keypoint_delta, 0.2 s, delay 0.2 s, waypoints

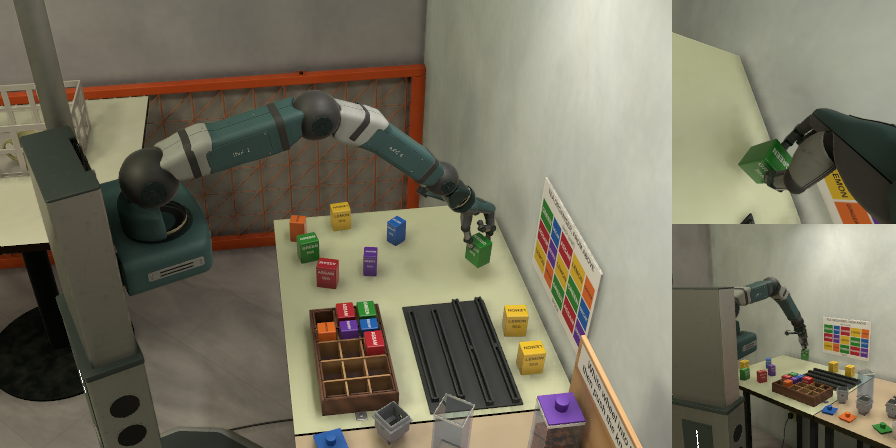R 323 1237 1565, 11 98 -17, 83 0 55, 22, tips 16 20 124, 15 71 126, 7 44 67. Base. Camera 1356, -1 60 80, 100 2 0

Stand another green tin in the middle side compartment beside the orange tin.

R496467474477501528458504504t500506499i500495498m500500500 B500500500
